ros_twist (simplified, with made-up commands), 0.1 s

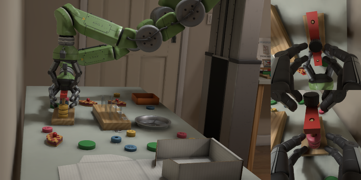R 598 -32 49, 17 83 -53, 98 -19 0, 47, tips 18 -32 147, 18 32 147, -18 30 146, -18 -30 146. L 599 19 131, 0 0 -100, 95 -30 0, 39, tips 18 28 146, 18 -27 146, -18 -27 146, -18 27 146. Base. Camera 778 1387 418, -31 -93 -21, -95 30 7

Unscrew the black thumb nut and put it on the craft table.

right_twist: {linear: {x: 0.000, y: 0.000, z: 0.000}, angular: {x: 0.00, y: 0.00, z: 0.00}}
right_gripper: {position: 0.048}
right_thumb: {thumb_x: 0.000, thumb_y: 0.000, thumb_z: 0.000}
right_index: {index_x: 0.000, index_y: 0.000, index_z: 0.000}
right_middle: {middle_x: 0.000, middle_y: 0.000, middle_z: 0.000}
right_ring: {ring_x: 0.000, ring_y: 0.000, ring_z: 0.000}
left_twist: {linear: {x: -0.023, y: 0.017, z: 0.000}, angular: {x: -0.01, y: 0.00, z: -1.65}}
left_gripper: {position: 0.034}
left_thumb: {thumb_x: 0.000, thumb_y: -0.024, thumb_z: 0.000}
left_index: {index_x: 0.000, index_y: 0.019, index_z: 0.000}
left_middle: {middle_x: 0.000, middle_y: 0.026, middle_z: 0.000}
left_ring: {ring_x: 0.000, ring_y: -0.028, ring_z: 0.002}
cmd_vel: {linear: {x: 0.000, y: 0.000}, angular: {z: 0.00}}
